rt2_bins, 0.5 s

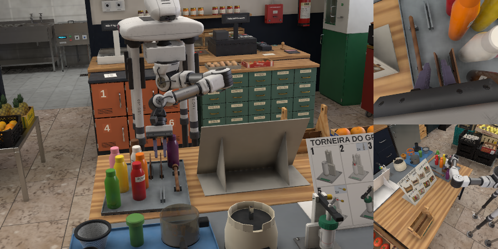R 780 -133 98, 50 -7 -87, -13 -99 0, 25. Base. Camera 2371 -331 776, -93 18 -33, 21 98 -4

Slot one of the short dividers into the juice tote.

0 131 128 121 128 128 128 190 128 128 128
